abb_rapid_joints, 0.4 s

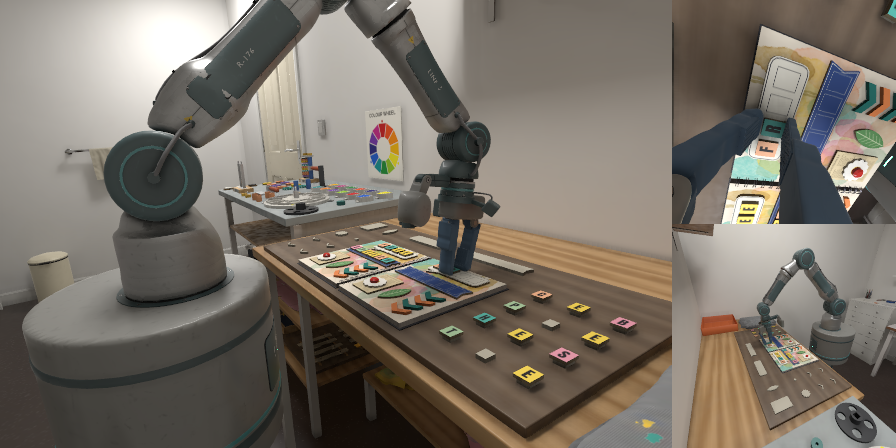R joints -8 39 105 -2 45 -98, 527 67 41, -15 -5 -99, -94 -30 16, 28. Torso joints 136. Camera 186 -606 319, 17 96 -23, 98 -19 -7
MoveAbsJ [-8.4,39.4,105.0,-2.0,44.6,-97.7], vmax, fine, tool0;
g_MoveTo 27.5;
Set_torso [135.6];

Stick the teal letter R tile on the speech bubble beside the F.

MoveAbsJ [-8.6,39.1,103.6,-1.9,46.4,-97.5], vmax, fine, tool0;
g_MoveTo 28.2;
